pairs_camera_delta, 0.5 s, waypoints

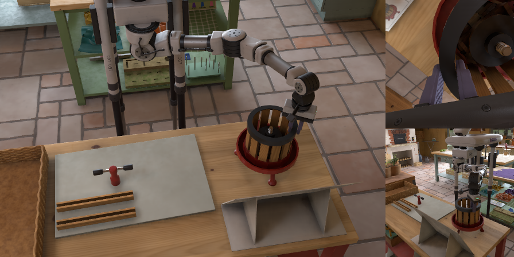R 374 4 1647, -1 68 74, -94 -26 22, 20. Base. Camera 1439, 0 -67 -74

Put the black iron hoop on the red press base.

position x=-2 y=+0 z=+3 rotation rx=+0.2 ry=-0.2 rz=+0.2 grip=-20 | base forward=+0 left=+0 turn_left=+0.0
